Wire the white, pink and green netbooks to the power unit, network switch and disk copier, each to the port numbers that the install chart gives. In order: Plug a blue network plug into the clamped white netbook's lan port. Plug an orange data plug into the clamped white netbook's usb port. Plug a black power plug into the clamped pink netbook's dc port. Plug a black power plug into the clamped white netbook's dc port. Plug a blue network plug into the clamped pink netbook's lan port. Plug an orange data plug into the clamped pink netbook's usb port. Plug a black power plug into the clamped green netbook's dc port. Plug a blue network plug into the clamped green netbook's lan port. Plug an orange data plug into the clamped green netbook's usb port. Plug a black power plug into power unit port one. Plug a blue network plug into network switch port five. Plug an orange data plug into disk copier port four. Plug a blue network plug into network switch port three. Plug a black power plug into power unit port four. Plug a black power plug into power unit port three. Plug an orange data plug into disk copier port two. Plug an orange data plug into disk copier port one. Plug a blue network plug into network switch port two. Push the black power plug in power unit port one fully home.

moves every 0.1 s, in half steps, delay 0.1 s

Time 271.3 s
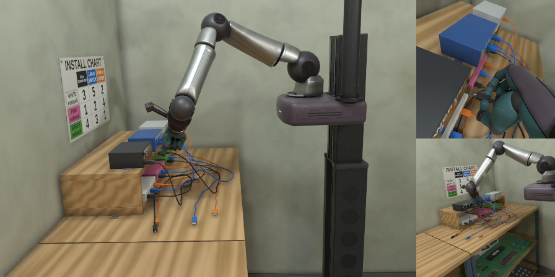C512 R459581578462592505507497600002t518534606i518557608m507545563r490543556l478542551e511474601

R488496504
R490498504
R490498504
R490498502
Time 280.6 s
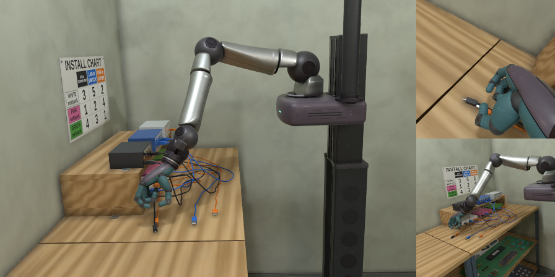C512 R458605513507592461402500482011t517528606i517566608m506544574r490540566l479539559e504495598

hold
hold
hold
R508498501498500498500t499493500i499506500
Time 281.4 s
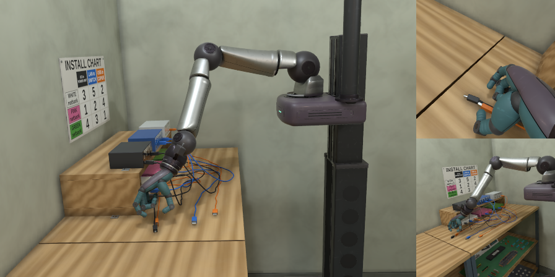C512 R458608513510591459402502480033t516515613i515583618m506544574r490540566l479539559e503498599

R524496498497502492500t501496504i501501502
R522496499497500492500t498499501
R524496498496500490500t499499500i500501500
R524496498496500490500t499499500
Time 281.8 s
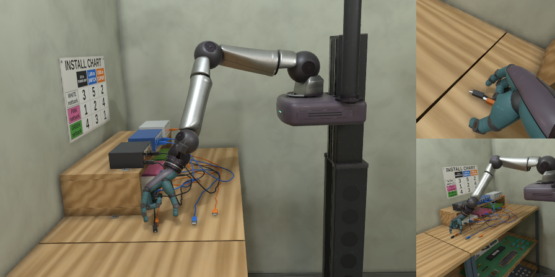C512 R462608512514589458402506481047t516505624i515590625m506544574r490540566l479539559e504497599

R524496498496502490500
R524496496497502492500
R524496496497502492500
R524496496497500492500
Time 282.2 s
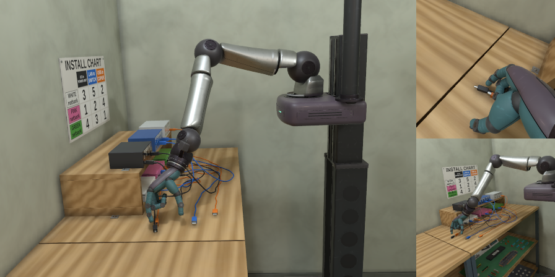C512 R466607511518588456402511482048t515504624i515590625m506544574r490540566l479539559e504496599

R524496498497500492500
R524496498497500492500
R522498499499500492500e500498502
R516506500499500494500e498508502
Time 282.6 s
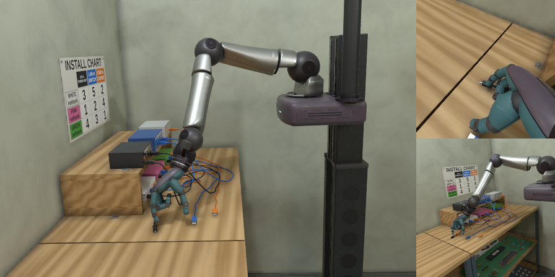C512 R470607511522586454403515482048t515504624i515590625m506544574r490540566l479539559e504495599

R510516500e496518503
R505524503e496524499
R500524502
R494520501
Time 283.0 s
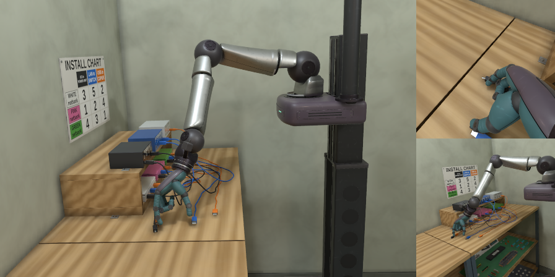C512 R472609510524585454403518482048t515504624i515590625m506544574r490540566l479539559e504497599

R488514500
R480506499
R475502496
R471500496
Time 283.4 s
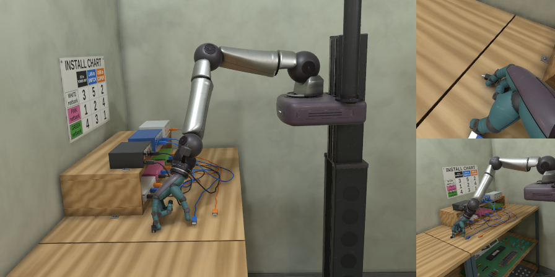C512 R470612510524585454403518482048t515504624i515589625m506544574r490540566l479539559e503499598

R469500495
R469500497i500503500
R471498496
R482484499i499504500
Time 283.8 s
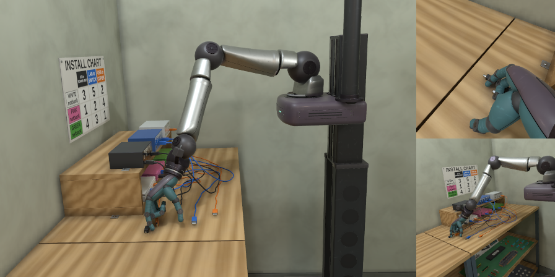C512 R465612509524585454403518481047t515504624i516588626m506544574r490540566l479539559e504498592

R492470501i499504499
R502462502i499502499
R507464503i500499500
R507478503
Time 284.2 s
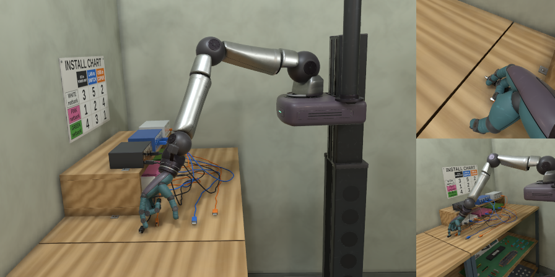C512 R462609508524585454403518482049t515504624i515592625m506544574r490540566l479539559e506493588

hold
hold
hold
R498498502500504502500t500504497i500492490
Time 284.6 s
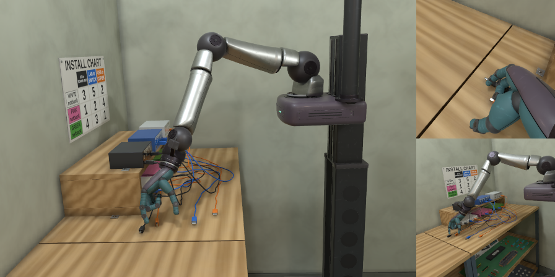C512 R463606509524585454403518482048t515504624i515590625m506544574r490540566l479539559e507490588

R492498501499508506500t501510489i501488483
R486502502499514508500t500511483i501490484
R480502503500516510500t500508485i501492491
R480502501502518510500t500509492i501490498
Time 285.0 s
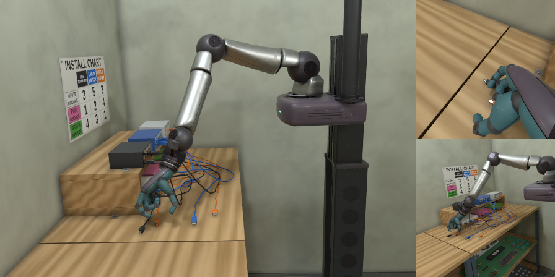C512 R461606509521586453402515485032t516514614i516578610m506544574r490540566l479539559e505493591

R478502501502516510500t501510498i501489500e492530515
R480502501502518510500t502511500i501495500e493530509
R478502501500518510500t500504500i500497499
R478502501500518510500t500508496i502488494m500500498r500500498l500501498
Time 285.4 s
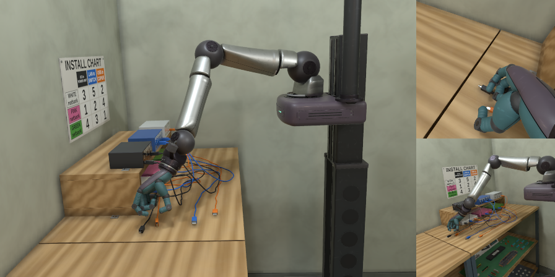C512 R457607508511587452401510495016t517525607i517567608m506544574r490540566l479539559e504497593

R478502501500516510500t500499500i500498500m500500501r500500501l501500500
R480502501500516510500t501500500m500500501r500500501l500500501
R480502501500516510500
R482500503499514508500
